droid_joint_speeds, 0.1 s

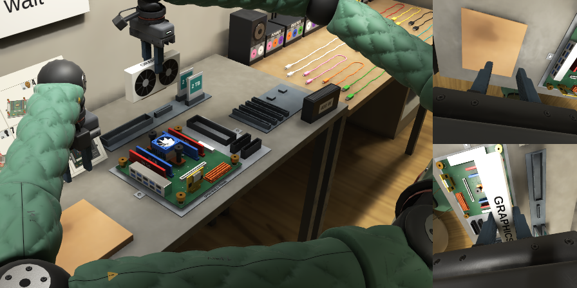R joints 101 23 -84 85 -82 101 -23, 836 11 273, 1 0 -100, 100 -5 1, 28. L joints 106 57 -100 106 -81 91 -136, 758 336 175, 0 -1 -100, -6 -100 1, 42. Torso joints 618. Camera 50 830 823, 47 -67 -57, -80 -60 3

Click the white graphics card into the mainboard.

[0.05, 0.11, 0.10, 0.53, 0.19, 0.06, 0.49, 1.00, 0.00, 0.00, 0.00, 0.00, 0.00, 0.00, 0.00, 0.61, 0.000]
